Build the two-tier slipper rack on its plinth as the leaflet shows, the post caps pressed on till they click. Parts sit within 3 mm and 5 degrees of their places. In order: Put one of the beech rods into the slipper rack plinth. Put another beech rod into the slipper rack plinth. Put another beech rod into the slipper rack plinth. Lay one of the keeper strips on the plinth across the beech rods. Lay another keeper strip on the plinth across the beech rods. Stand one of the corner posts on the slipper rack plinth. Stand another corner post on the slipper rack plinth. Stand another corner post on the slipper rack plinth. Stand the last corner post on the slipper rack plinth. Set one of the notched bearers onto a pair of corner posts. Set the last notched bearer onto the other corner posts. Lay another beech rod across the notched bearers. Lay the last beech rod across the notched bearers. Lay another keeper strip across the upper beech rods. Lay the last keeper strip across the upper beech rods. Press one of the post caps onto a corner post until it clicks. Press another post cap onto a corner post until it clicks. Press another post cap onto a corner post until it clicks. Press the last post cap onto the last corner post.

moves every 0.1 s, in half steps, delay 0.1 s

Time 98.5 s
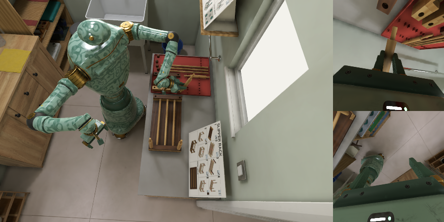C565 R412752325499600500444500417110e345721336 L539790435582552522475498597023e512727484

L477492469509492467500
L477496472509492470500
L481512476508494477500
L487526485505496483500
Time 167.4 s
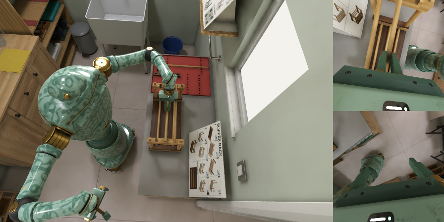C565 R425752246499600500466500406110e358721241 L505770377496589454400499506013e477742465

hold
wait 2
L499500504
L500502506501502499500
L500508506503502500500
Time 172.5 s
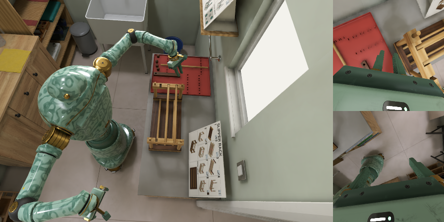C565 R425752246500600500466500406110e358721241 L529774450535588469435500424025e446736499

L527556593500466500500
L527556593500466500500
L529556591500466500500
L529558591501466499500
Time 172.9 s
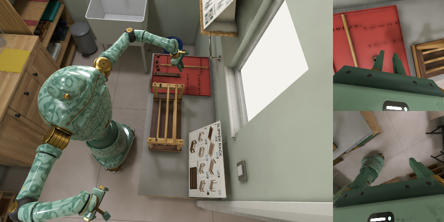C565 R425752246500600500466500406110e358721241 L534785468541588478453499412025e442736501

L527558590501468499500
L526556591500468500500
L526556589500468500500
L521552570501474499500
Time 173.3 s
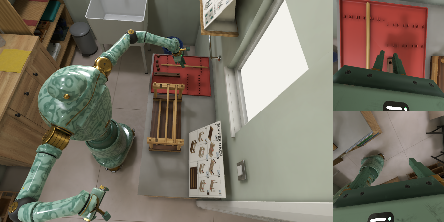C565 R425752246500600500466500406110e358721241 L541799490545589490479500402025e445739500

L514546549501480499500
L509534525e513506490
L503524506500496500500
hold
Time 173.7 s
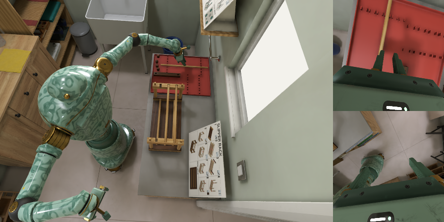C565 R425752246500600500466500406110e358721241 L544809502546589497493500400025e449742497

L499504499
hold
hold
L500498500
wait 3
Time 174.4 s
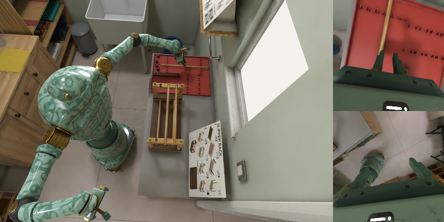C565 R425752246499600500466500406110e358721241 L544810502546589497494500400025e449742497

L500510514
L502520530
L502528530
L502530524
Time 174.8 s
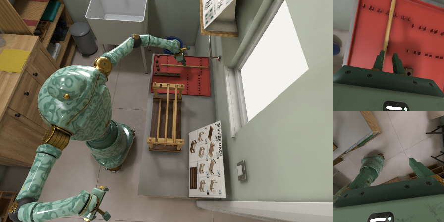C565 R425752246499600500466500406110e358721241 L544813506546588497494500400025e450744496

L499534513
L499536504
L499534501
L500530500
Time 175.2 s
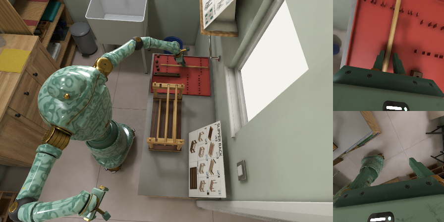C565 R425752246499600500466500406110e358721241 L545820508547588497494500400025e452747494

L497518500
hold
hold
L500498500500500500476
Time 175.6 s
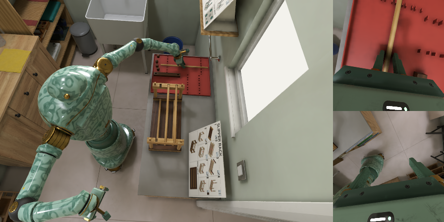C565 R425752246499600500466500406110e358721241 L544823508547588497494500400025e453749493

hold
hold
hold
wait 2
L500474500
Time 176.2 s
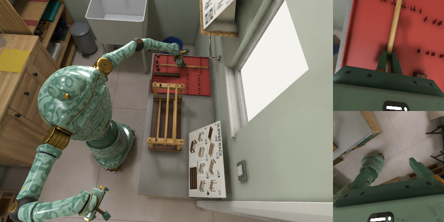C565 R425752246499600500466500406110e358721241 L545823508547588497494500400013e453749493

L497448497
L491424483500506500500
L485412464500514500500
L478414442500522500500
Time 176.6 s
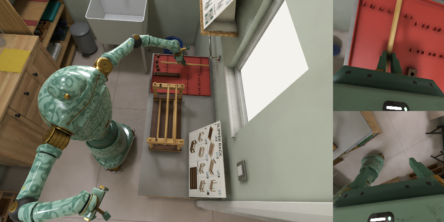C565 R425752246499600500466500406110e358721241 L544814507547588497492500400013e450744496

L472426428500526500500
L469430420499528499500
L467430419499530501500
L467428419499530501500
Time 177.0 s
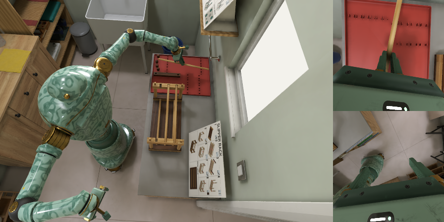C565 R425752246499600500466500406110e358721241 L538796490546588488473501404013e442737501

L466428417499530501500
L466430417499530501500
L466430417499530501500
L466430417499530501500
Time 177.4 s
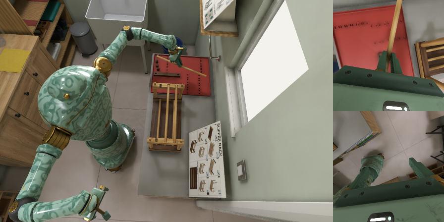C565 R425752246499600500466500406110e358721241 L531781473541588479453501412013e438734503

L466430417500532500500
L466432417500530500500
L466434414499530501500
L463444409499532501500
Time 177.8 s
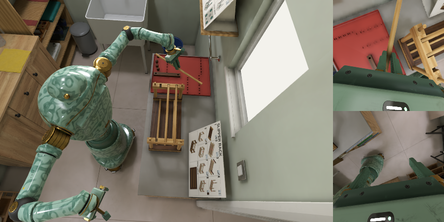C565 R425752246499600500466500406110e358721241 L524766455536589471435501424013e440734502

L460454403499536501500
L457472400499538501500e535502481
L456488396499538501500e536498480
L456496393497538500500e539502474
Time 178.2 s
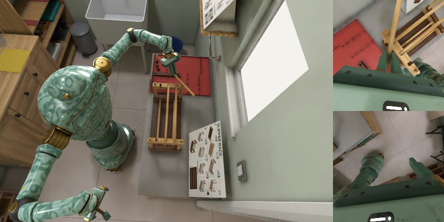C565 R425752246499600500466500406110e358720241 L517759438528589463420500440013e447734499

L456500396499536501500
L456502396499536501500
L454500398500536500500
L454500398500534500500
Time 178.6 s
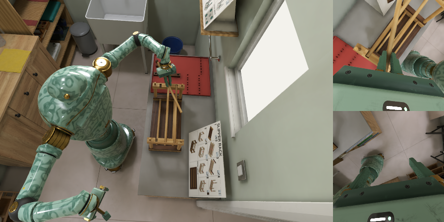C565 R425752246499600500466500406110e358721241 L506759413515589456406500467013e456735492

L454502398499534501500
L456502399497534500500
L457502403497532500500
L462508416499528501500
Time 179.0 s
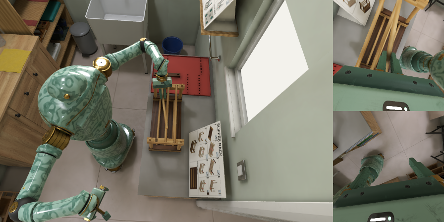C565 R425752246499600500466500406110e358721241 L497759391503588454400500492013e468737480

L469520434500522500500
L482538461500512500500
L491550483499506499500
L497542494
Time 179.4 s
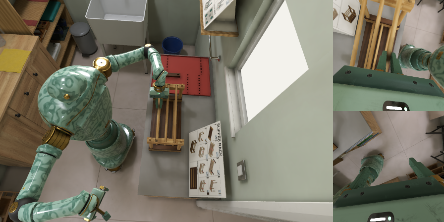C565 R425752246499600500466500406110e358721241 L492764379497589454400499505013e475740470

L499526499
L499512501
hold
hold
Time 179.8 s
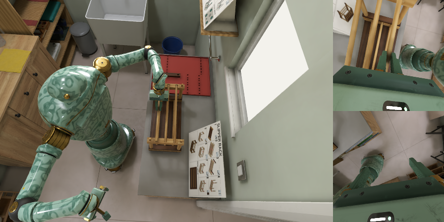C565 R425752246499600500466500406110e358721241 L491771378497588453400500506013e474744470

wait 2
L500500503501500501500
L500502506504500501500
L499506504504500501500
L499510501503500500500
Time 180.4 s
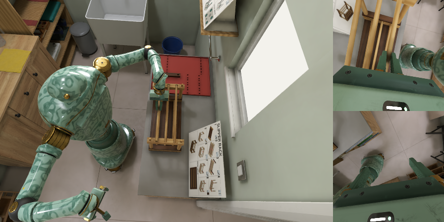C565 R425752246499600500466500406110e358721241 L492771379496589455400499506013e474743470

L499508496503500500500
L498504493
hold
L499502499
